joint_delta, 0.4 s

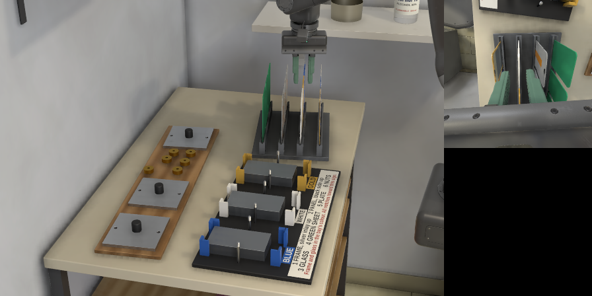R joints 12 32 84 0 65 59, 522 -167 218, -1 0 -100, 94 33 0, 24. Torso joints 469. Base. Camera 17 1526 948, 35 -81 -47, -92 -39 -2

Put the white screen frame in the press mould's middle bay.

R513512485500499522500
